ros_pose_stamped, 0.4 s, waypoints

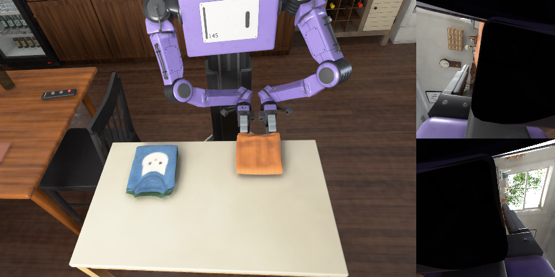R 309 33 13, 99 -9 -13, 13 -1 99, 74. L 318 146 14, 99 -8 -13, -13 1 -99, 74. Base. Camera 1061 -52 894, -65 -6 -76, 2 100 -9
right_pose: {position: {x: 0.3092, y: 0.0334, z: 0.0132}, orientation: {x: 0.554, y: 0.509, z: 0.445, w: 0.486}}
right_gripper: {position: 0.0738}
left_pose: {position: {x: 0.3180, y: 0.1460, z: 0.0138}, orientation: {x: -0.510, y: 0.554, z: -0.483, w: 0.447}}
left_gripper: {position: 0.0739}
base: {forward: 0.0000, left: 0.0000, turn_left: 0.000}

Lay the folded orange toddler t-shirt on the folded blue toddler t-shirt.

right_pose: {position: {x: 0.3052, y: 0.0344, z: 0.0231}, orientation: {x: 0.553, y: 0.509, z: 0.445, w: 0.487}}
left_pose: {position: {x: 0.3129, y: 0.1464, z: 0.0245}, orientation: {x: -0.510, y: 0.554, z: -0.483, w: 0.447}}
